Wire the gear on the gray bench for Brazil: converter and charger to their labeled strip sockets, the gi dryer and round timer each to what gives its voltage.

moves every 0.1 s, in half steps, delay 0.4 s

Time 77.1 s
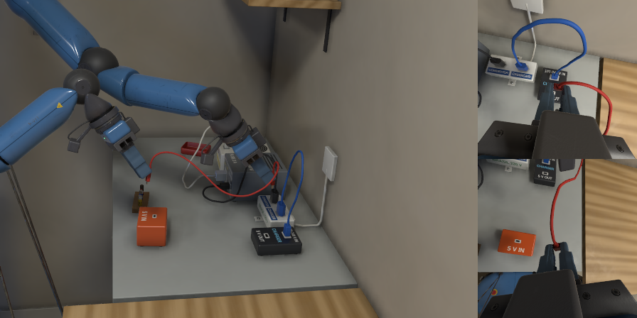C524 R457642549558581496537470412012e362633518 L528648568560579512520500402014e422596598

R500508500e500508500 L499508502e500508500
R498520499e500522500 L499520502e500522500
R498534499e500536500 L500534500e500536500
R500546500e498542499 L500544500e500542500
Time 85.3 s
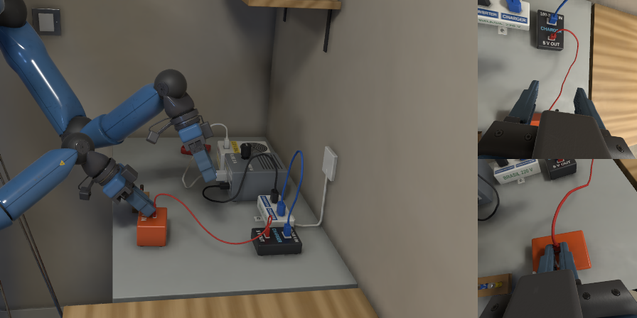C524 R458677572573568507509501400012e364662513 L493650569545587479503475403059e408644609

R500504500498500506500
R500498500499500504500
hold
R500498500500500500500
hold
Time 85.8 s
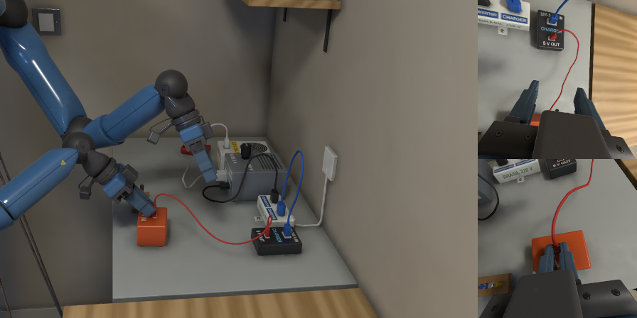C524 R458677572571570506509500400012e365663514 L494650569545587479503475403059e408644609

hold
R500498500500500500514
hold
hold
hold
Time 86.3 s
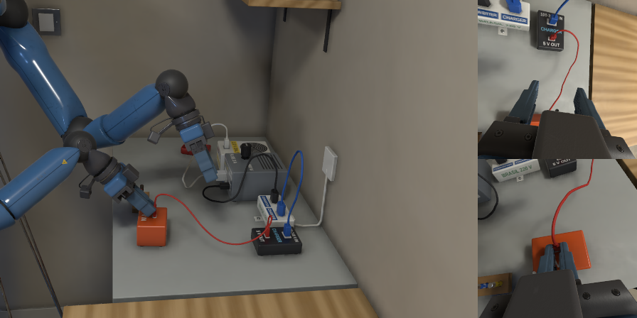C524 R458677572571570506509500400012e365663514 L494650569545587479503474403059e408644609

hold
hold
R498500499
R494494500
R487486500
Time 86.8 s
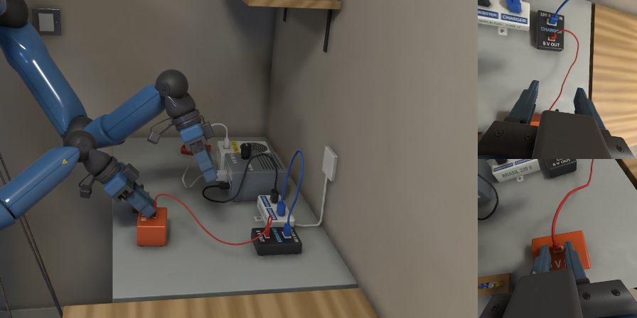C524 R458676572571570506509500400026e365663514 L494650569545587479503475403059e408644609

R477478498
R469472497500500500535
R463472495497502501500
R462476494495504502500
R463486491492506504500
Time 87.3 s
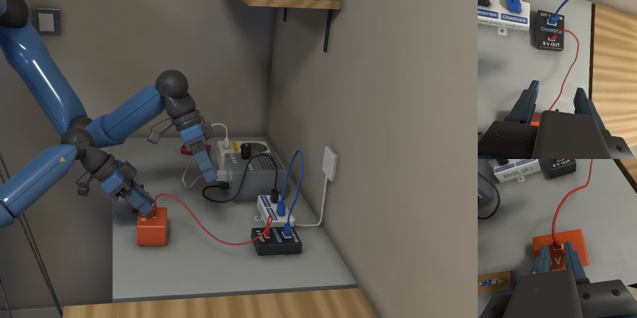C524 R455674572571570506509500400026e365662513 L494650569545587479503474403059e408644609

R465494485489508507500
R471500485489508507500
R480502486492508505500
R490502492
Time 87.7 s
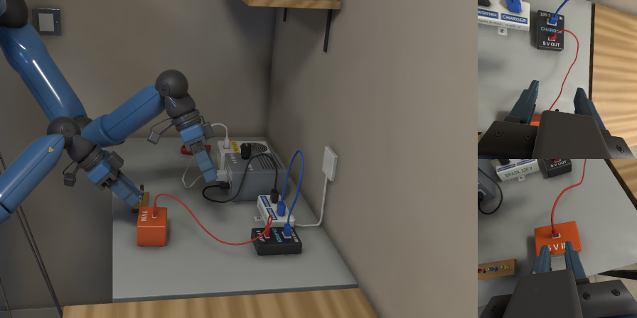C524 R447669571570572502506497400038e365662510 L494650569545587479503475403059e408644609

hold
hold
hold
hold
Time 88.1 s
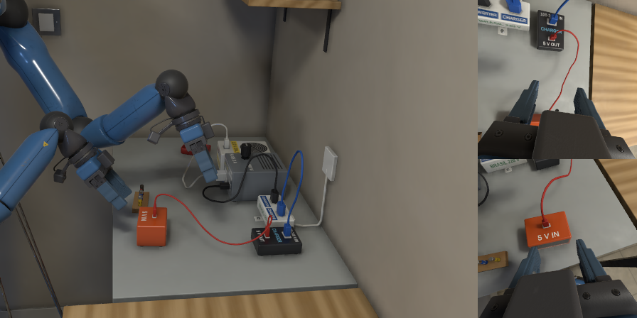C524 R443669568567574494501491400061e367662510 L494650569545587479503475403059e408644609

hold
hold
hold
hold
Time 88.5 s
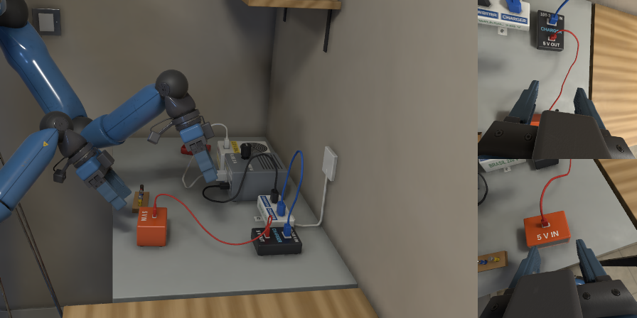C524 R443669568567574494501491400061e367662510 L494650569545587479503475403059e408644609

hold
hold
hold
hold
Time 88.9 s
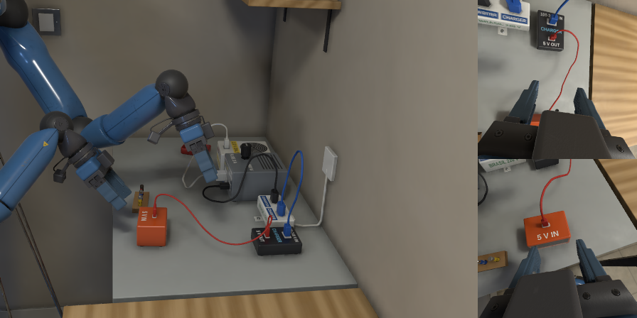C524 R443669568567574494501491400061e367662510 L494650569545587479503475403059e408644609

done
